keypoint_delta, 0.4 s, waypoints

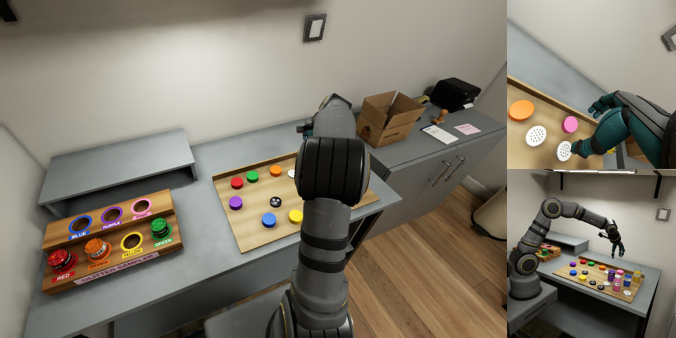R 184 492 611, 0 100 -1, -4 1 100, 54, tips 12 6 105, 18 73 106, 3 73 105. Base. Camera 1485, 0 71 70, 100 0 0

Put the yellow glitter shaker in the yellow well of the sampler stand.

R609519557485500499518499506i500500500m500500500 B500500500
